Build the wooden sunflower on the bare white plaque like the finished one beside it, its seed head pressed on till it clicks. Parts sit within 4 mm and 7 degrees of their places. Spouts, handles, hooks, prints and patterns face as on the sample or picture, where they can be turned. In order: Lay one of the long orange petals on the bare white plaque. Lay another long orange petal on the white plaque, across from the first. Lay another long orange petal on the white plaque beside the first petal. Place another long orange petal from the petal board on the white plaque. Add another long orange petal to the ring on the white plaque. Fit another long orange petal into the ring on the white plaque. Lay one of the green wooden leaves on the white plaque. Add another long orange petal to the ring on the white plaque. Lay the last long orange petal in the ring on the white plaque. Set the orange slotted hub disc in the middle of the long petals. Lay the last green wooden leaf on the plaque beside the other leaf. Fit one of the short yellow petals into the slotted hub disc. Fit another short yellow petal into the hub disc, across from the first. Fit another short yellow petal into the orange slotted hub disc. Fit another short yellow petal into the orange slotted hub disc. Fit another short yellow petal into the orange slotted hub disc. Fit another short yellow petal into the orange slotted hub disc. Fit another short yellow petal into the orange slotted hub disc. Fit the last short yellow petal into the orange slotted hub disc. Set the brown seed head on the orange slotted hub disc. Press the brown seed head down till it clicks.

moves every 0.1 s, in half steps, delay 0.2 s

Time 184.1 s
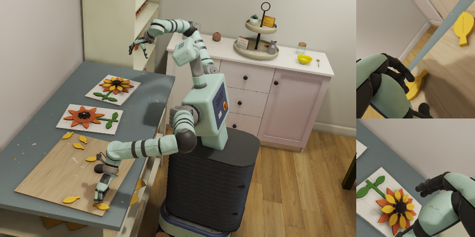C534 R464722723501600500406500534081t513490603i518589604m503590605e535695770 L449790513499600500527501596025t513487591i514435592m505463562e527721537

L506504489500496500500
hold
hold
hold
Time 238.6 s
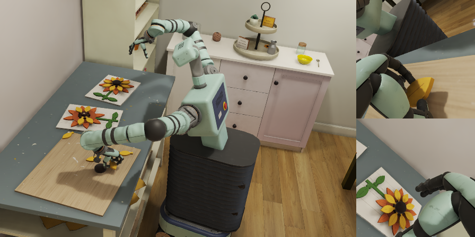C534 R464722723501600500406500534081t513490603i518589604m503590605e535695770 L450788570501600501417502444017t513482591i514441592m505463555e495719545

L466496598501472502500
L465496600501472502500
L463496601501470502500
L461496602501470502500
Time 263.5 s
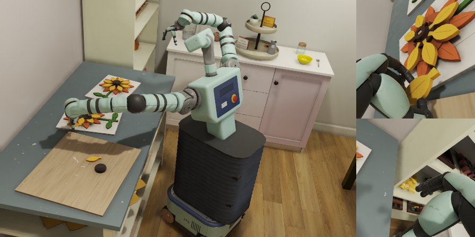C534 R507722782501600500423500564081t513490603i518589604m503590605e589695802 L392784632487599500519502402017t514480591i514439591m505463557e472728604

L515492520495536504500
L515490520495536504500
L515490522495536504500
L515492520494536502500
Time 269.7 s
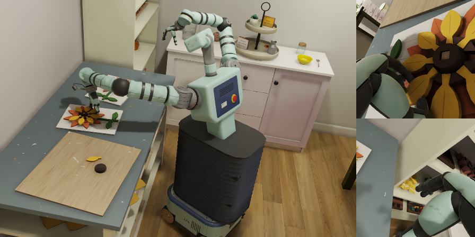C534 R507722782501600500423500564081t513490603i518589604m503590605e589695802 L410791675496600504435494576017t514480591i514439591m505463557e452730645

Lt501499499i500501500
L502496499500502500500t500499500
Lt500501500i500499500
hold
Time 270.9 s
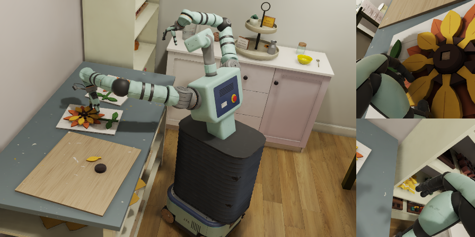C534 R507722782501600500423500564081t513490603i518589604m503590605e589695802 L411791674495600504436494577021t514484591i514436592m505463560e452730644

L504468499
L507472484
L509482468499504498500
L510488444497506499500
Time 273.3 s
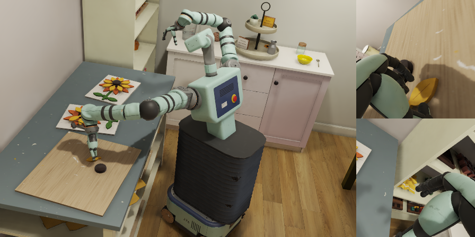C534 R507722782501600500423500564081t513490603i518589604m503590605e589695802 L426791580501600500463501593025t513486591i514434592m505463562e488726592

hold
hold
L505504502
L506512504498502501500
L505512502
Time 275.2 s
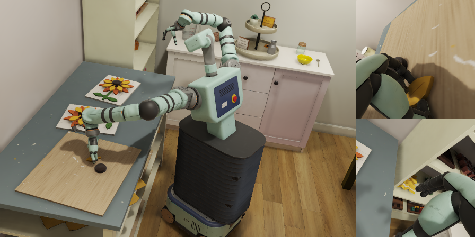C534 R507722782501600500423500564081t513490603i518589604m503590605e589695802 L426795580500600498464501593018t514483590i514441591m505463562e487726592

Lt500498500m500500497
Lt500496499i500504499
Lm500500497
hold
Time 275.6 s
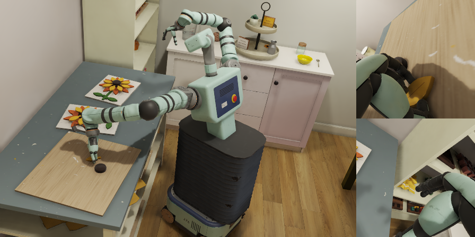C534 R507722782501600500423500564081t513490603i518589604m503590605e589695802 L426795580500600498464501593017t514481590i514441591m505463558e487726592

hold
L503480501m500500497
L501464504
L497466514500502500500t500499500
L490478528500504500500i500503499m500499500
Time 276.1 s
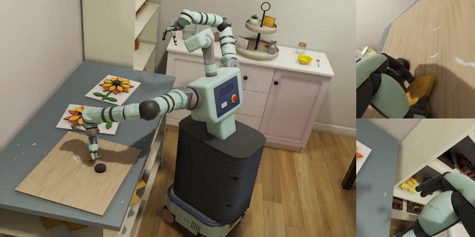C534 R507722782501600500423500564081t513490603i518589604m503590605e589695802 L426791581500600499464501593016t514481590i514441591m505463555e488725592

L479486549500508500500m500500501
L467488569500510500500m500500502
L460490583500512500500
L457490593500514500500
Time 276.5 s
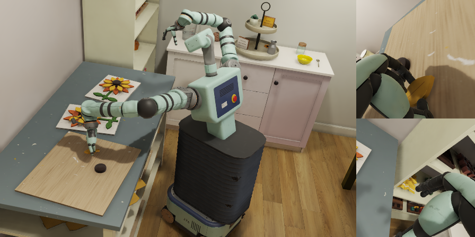C534 R507722782501600500423500564081t513490603i518589604m503590605e589695802 L420788593500600499470502595017t514481591i514441591m505463556e483724595

L457490597501514502500
L457490597503514501500
L456488595502516499500
L456488595500516500500e445502567
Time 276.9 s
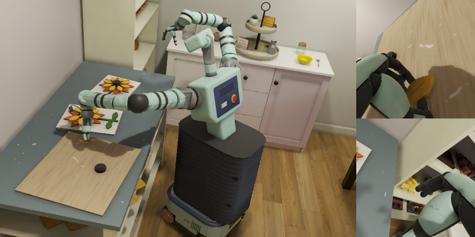C534 R507722782501600500423500564081t513490603i518589604m503590605e589695802 L411787612500600499479501598017t514481591i514441591m505463557e472725605

L455490598501516502500e446498576
L455486596501514502500
L456488595501514502500i500504499
L457488597501516502500
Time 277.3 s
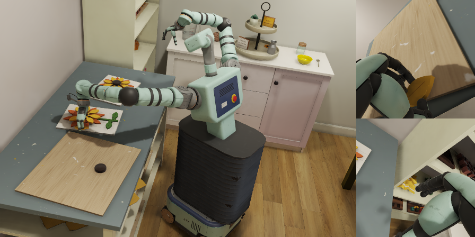C534 R507722782501600500423500564081t513490603i518589604m503590605e589695802 L400786633500600499491501600017t514481591i514441591m505463557e461725620

L456490595501516502500t501498499i501505499m500500499
L457494593501514502500m500500498
L464498581500512500500
L472498565500510500500t499497499
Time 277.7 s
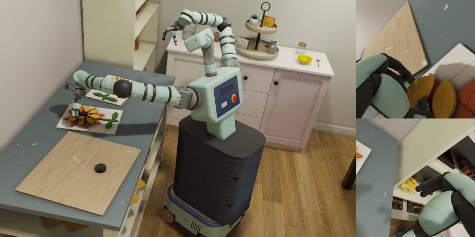C534 R507722782501600500423500564081t513490603i518589604m503590605e589695802 L389784657500600499503501600017t515481590i514441591m505463556e453727639

L483502543501508502500
L491508525
L498512512499502503500t500498499
L501512504t500499499i500503499
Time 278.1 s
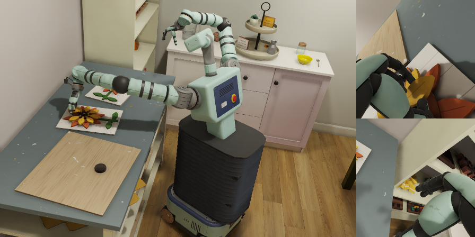C534 R507722782501600500423500564081t513490603i518589604m503590605e589695802 L385786665500600499507501600016t514481591i514441592m505463555e451731651

L502506499m500500501
hold
Lm500500502
hold
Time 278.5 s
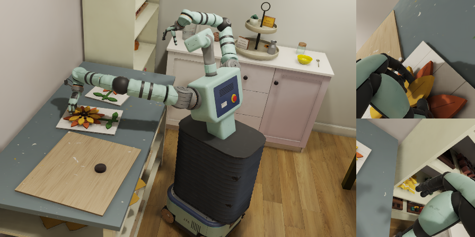C534 R507722782501600500423500564081t513490603i518589604m503590605e590695802 L384788666500600499508501600017t514481590i514441592m505463557e451732652

hold
L506496500502498499500
L506498500
L504500499
L504500499
L505502496503500501500
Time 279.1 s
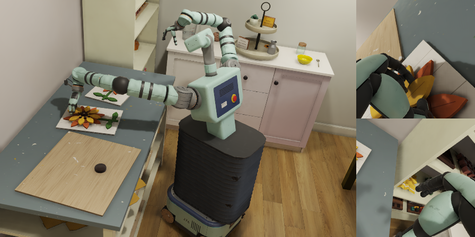C534 R507722782501600500423500564081t513490603i518589604m503590605e589695802 L385788666500600500507500600017t514481590i514441592m505463557e451732652

L504502494504500500500
L503502497506498500500
L504500499506500500500
L504500499506500500500
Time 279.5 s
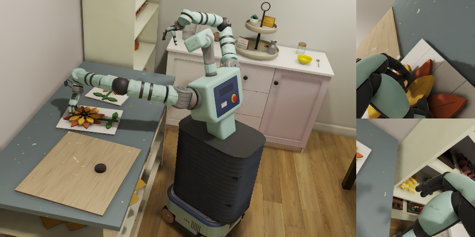C534 R507722782501600500423500564081t513490603i518589604m503590605e589695802 L385790665500600503507497600017t514481590i514441592m505463557e451733650

L504500500
L504498500502500499500
hold
hold
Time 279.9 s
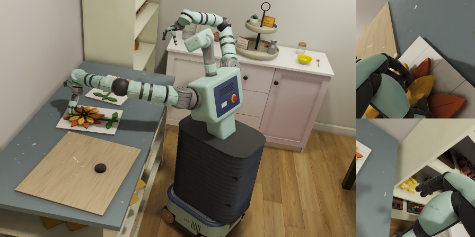C534 R507722782501600500423500564081t513490603i518589604m503590605e589695802 L385791665500600505507494600017t514481590i514441592m505463557e451733649

L504496500t500499500i500502500
L504494500t499500500i500501500
Lt500501500i500499500
Lt500502500i500498500
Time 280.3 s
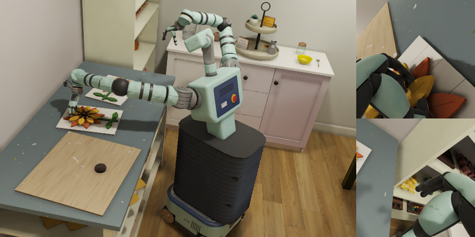C534 R507722782501600500423500564081t513490603i518589604m503590605e589695802 L385791665501600506507494600017t514482590i514440592m505463557e451733649

L504496500t500503500i500498500
Li500498500
hold
hold
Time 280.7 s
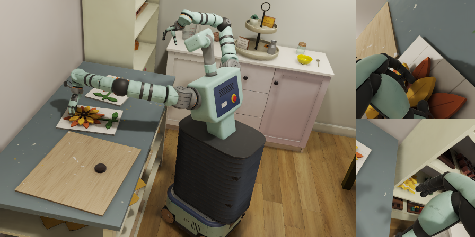C534 R507722782501600500423500564081t513490603i518589604m503590605e589695802 L385790665501600506507494600021t514484591i514438592m505463557e451733649

Lm500500503
Li500499499m500500504
L504492500m500500504
L504480500
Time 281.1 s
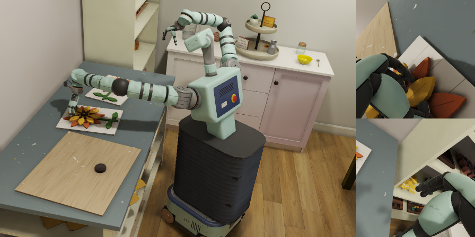C534 R507722782501600500423500564081t513490603i518589604m503590605e589695802 L385790665501600506507494600022t514485591i514437592m505463559e451733649

L504466499
L504460499m500500501
L504462500
L504476500
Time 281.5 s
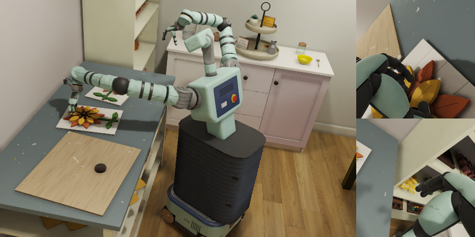C534 R507722782501600500423500564081t513490603i518589604m503590605e589695802 L385784665501600506507494600022t514485591i514436591m505463562e451730649

hold
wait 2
Lt500501503i500497505m500500504
Lt500508510i500489512m499499518
Lt501517513i502481512m498481535
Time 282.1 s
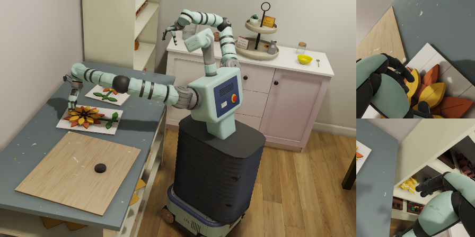C534 R507722782501600500423500564081t513490603i518589604m503590605e589695802 L385782666501600506507494600023t514485591i514435593m505463563e452729649

Lt500522509i504480507m498454537
Lm499455523
Lt499508500m500466507
Lt499504499i501499500m500484500
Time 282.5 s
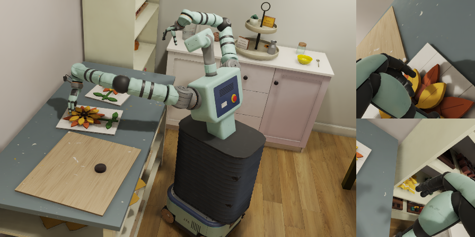C534 R507722782501600500423500564081t513490603i518589604m503590605e589695802 L385782665501600506507494600068t514505604i516413604m503435604e452729649

hold
L505494496t499497501i500506501m500502499
L510492487501498502500t500490501i500510501m500509499
L517490474501494502500t500489501i500506501m500511500
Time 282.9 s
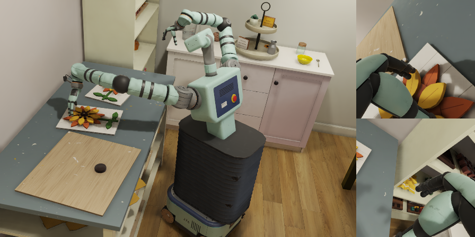C534 R507722782501600500423500564081t513490603i518589604m503590605e589695802 L385782665501600506507494600080t513510604i518413605m503412606e452728649

L528490452500492500500t500495500i500505500m500505500
L538490435499488498500t500497500i500504500m500504500
L546492421497486499500t500498500i500503500m500502500
L549494413497484499500
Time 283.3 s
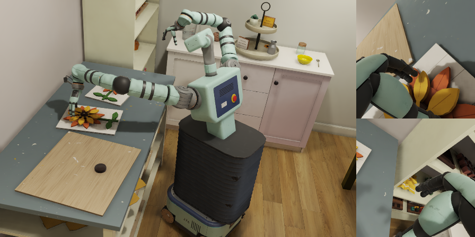C534 R507722782501600500423500564081t513490603i518589604m503590605e589695802 L389781657500600506502494600066t513500605i517421606m503421605e454725637

L550498409497484499500t500496500i500502500m500501500
L550502409496484500500t500491500i500506500m500503500
L550502409495484498500t500501500i501500500m501500500
L550502411495482498500i500498500m500499500
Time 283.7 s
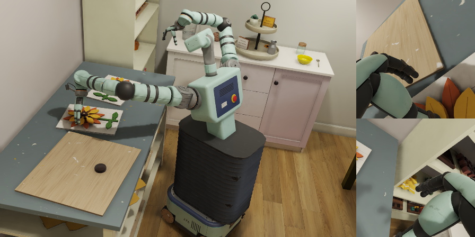C534 R507722782501600500423500564081t513490603i518589604m503590605e589695802 L399781638499600504490496599060t513497605i517424606m503423605e462724620

L550502411496482500500
L550500411496484500500
L550500411497484499500
L550500409499484498500
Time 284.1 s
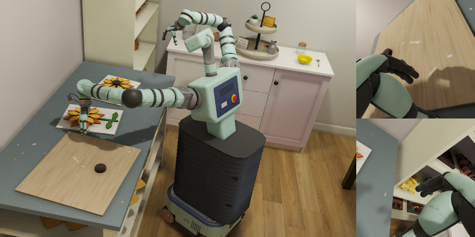C534 R507722782501600500423500564081t513490603i518589604m503590605e589695802 L411783615499600500476500597062t513498605i517423606m503423605e472724605

L548500410499484498500
L548500412499482498500
L550500411499482498500
L550498409498484501500e543490474
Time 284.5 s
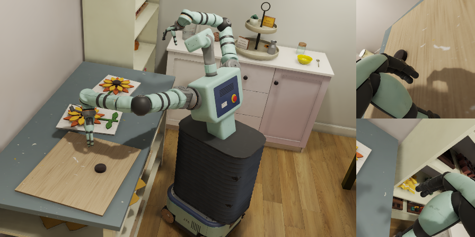C534 R507722782501600500423500564081t513490603i518589604m503590605e589695802 L420784598500600500465500594062t513498605i517423606m503423605e483725595

L550498411498484501500
L549498413500484500500
L542500423500486500500
L534498439498490501500
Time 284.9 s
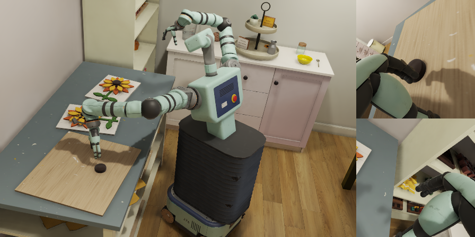C534 R507722782501600500423500564081t513490603i518589604m503590605e589695802 L431784578500600500453500588062t513498605i517423606m503423605e493723589

L524498458497492499500
L516498474
L508496488500498500500
hold
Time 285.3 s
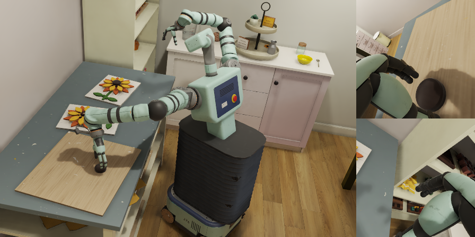C534 R507722782501600500423500564081t513490603i518589604m503590605e589695802 L437785565501600499447501585063t513498605i517423606m503423605e497723588

hold
hold
hold
L503508501
L503518503
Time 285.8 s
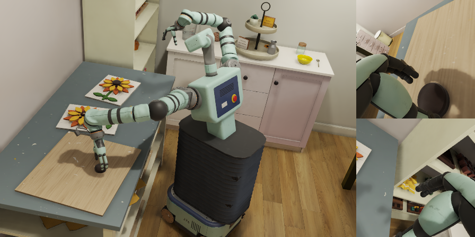C534 R507722782501600500423500564081t513490603i518589604m503590605e589695802 L437785565501600500446501584063t513498605i517423606m503423605e497723588

L503518503
L503516501
L502512499
L502508499t500498500i500502500m500503500
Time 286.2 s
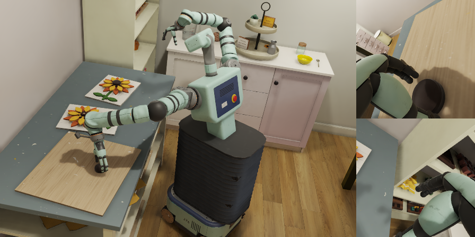C534 R507722782501600500423500564081t513490603i518589604m503590605e589695802 L438789565501600500446501584063t513498605i517423606m503423605e497724588

L503504501t500496500i500504500m500505500
L503500501m500505500
Lt500496500i500504500m500505500
Lt500496500i500504500m500505500
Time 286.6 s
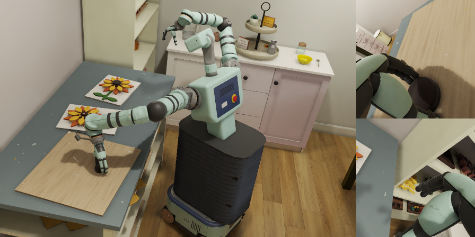C534 R507722782501600500423500564081t513490603i518589604m503590605e589695802 L437791565501600499446501584055t513496605i517427606m503428605e496725588

Lt500496500i500504500m500505500
Lt500496500i500504500m500505500
Lt500501500i500504500m500499500
Lt500495500m500502500
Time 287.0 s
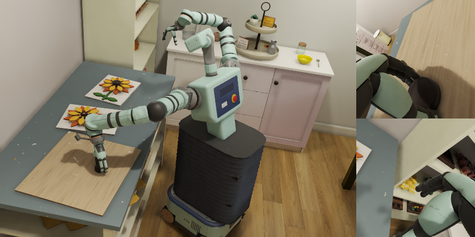C534 R507722782501600500423500564081t513490603i518589604m503590605e589695802 L437791565501600500446501584050t513494605i517431606m503432605e496725588

L503494501t501481498i500510499m500506499
L503480501t502468494i500517497m500510498
L503466501t502467492i500520496m500511497
L499470513498502501500t502466492i499523495m501514497
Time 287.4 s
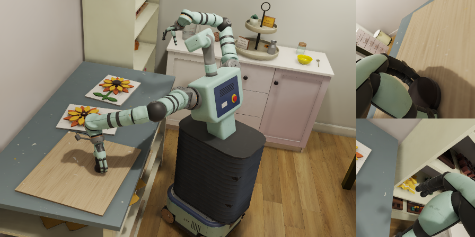C534 R507722782501600500423500564081t513490603i518589604m503590605e589695802 L437790565501600500446501584046t513491605i518432606m503432605e496724588

L491478532498506501500
L482484552500510500500
L475486571500512500500t502466491e475502512
L468488586500516500500
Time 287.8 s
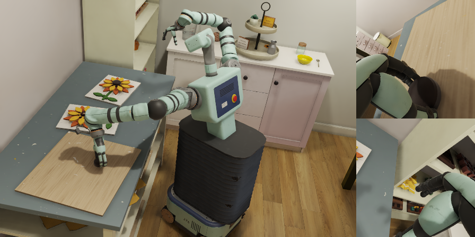C534 R507722782501600500423500564081t513490603i518589604m503590605e589695802 L435785572500600499450501587046t513491605i517433605m503433605e495722589

L465488596502518499500
L464486598502518499500
L464486598500518500500
L464490598500518500500
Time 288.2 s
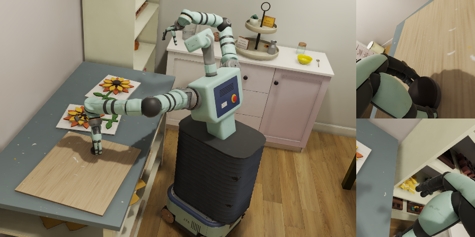C534 R507722782501600500423500564081t513490603i518589604m503590605e589695802 L426783595500600499463501593046t513491605i517433605m503433605e487722593

L464492598501518502500
L464494598503518501500
L464494598502520499500
L464492598500520500500
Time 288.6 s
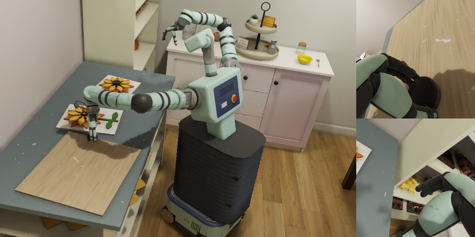C534 R507722782501600500423500564081t513490603i518589604m503590605e589695802 L417782617500600499477501597046t513491605i517433605m503433605e476723601

L466492598501518502500
L466494598501518502500e449508566
L464494598500518500500e452502573
L462492599500518500500e454498583
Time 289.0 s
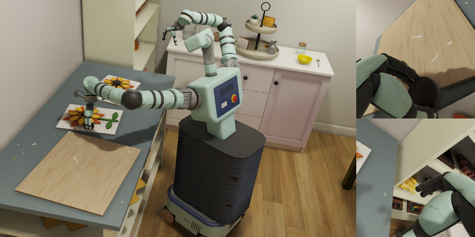C534 R507722782501600500423500564081t513490603i518589604m503590605e589695802 L410782636500600499489501599046t513491605i517433605m503433605e465726613

L465494596501518502500e461494585
L473496582501516502500e471490578
L477498567501514502500e478492569
L485500547501510502500
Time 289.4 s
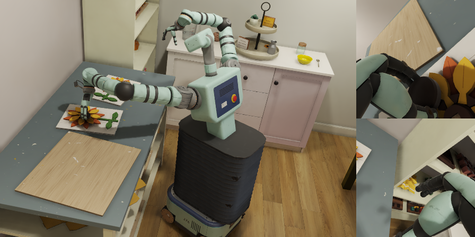C534 R507722782501600500423500564081t513490603i518589604m503590605e589695802 L401781658500600499504501600046t513491605i517433605m503433605e457724631

L492502527501506502500
L498502512
hold
hold
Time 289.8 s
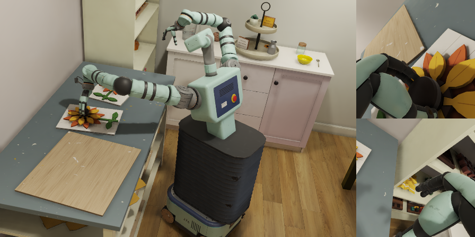C534 R507722782501600500423500564081t513490603i518589604m503590605e589695802 L399782664500600499508501600046t513491605i517433605m503433605e455724637

hold
L504498500
L504500500
L504502500
L504504500
L504508499
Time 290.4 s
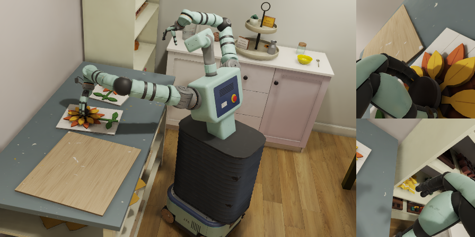C534 R507722782501600500423500564081t513490603i518589604m503590605e589695802 L399783664499600499508501600046t513491605i517433605m503433605e454725637

L504508499
L503504501502500499500
L503498501
hold
